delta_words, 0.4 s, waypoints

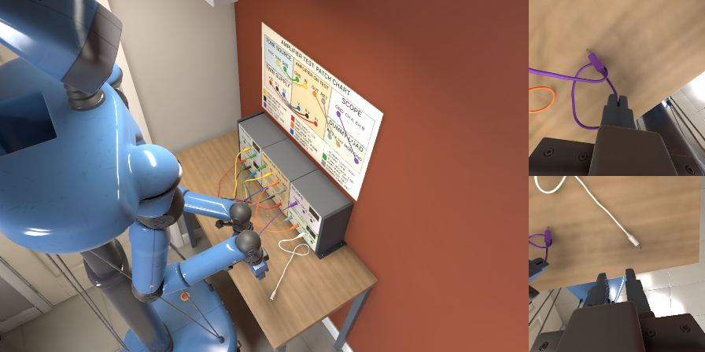R -20 1167 597, 12 99 7, 51 0 -86, 26. L -83 1252 750, 0 100 0, -39 0 -92, 2. Base. Camera 1318, 0 74 67, 100 0 0

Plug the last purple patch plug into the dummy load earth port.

R right 0 tipaway 0 L left 10 up 3 near 4 tipnear 1 close 2 B501500500
